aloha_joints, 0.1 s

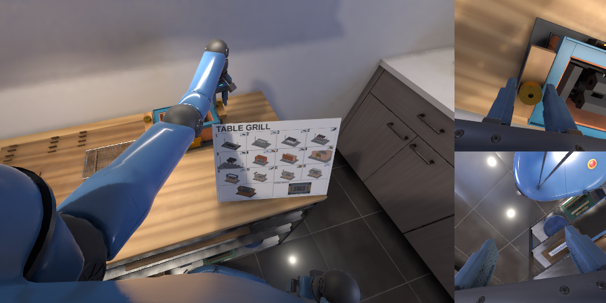R joints -1 -44 143 0 -99 1, 175 -213 839, 0 0 -100, 0 100 0, 94. L joints -1 65 36 0 -101 39, 744 208 1018, 0 0 -100, -62 78 0, 39. Torso joints 673. Base. Camera 102 17 1589, 57 14 -81, 24 -97 0
[-0.012, 1.136, 0.628, 0.000, -1.761, 0.683, 0.41, -0.016, -0.767, 2.493, 0.003, -1.727, 0.015, 1.00, 0.673, 0.000, 0.000, 0.000]

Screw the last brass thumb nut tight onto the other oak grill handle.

[-0.011, 1.136, 0.629, 0.003, -1.761, 1.132, 0.41, -0.016, -0.767, 2.493, 0.003, -1.727, 0.015, 1.00, 0.673, 0.000, 0.000, 0.000]
